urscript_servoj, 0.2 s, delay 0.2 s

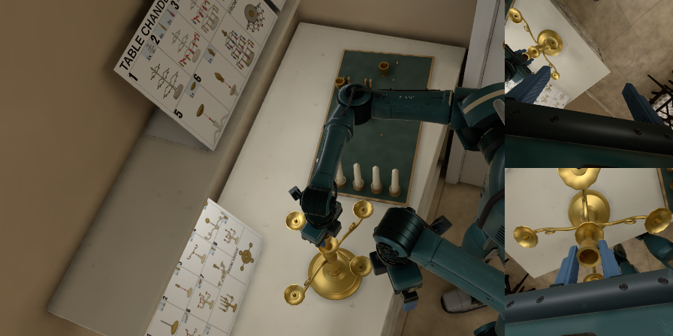R joints 90 28 -81 89 -91 99 109, 497 -112 293, 1 -1 -100, -74 -67 0, 30. L joints 153 21 -120 79 -35 102 -133, 399 122 582, 0 0 -100, 0 100 0, 110. Torso joints 496. Base. Camera 525 443 1626, 7 -52 -85, -95 22 -21
servoj([1.5728, 0.4936, -1.4159, 1.5521, -1.5829, 1.7300, 1.8966]) # right
rq_move(186) # right
servoj([2.6708, 0.3739, -2.1003, 1.3708, -0.6054, 1.7873, -2.3191]) # left
rq_move(0) # left
set_torso([0.496])
set_base([0.000, 0.000, 0.0000])

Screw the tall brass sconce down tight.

servoj([1.5723, 0.4952, -1.4159, 1.5510, -1.5832, 1.7301, 1.9159]) # right
rq_move(156) # right
set_base([0.000, 0.000, -0.0001])
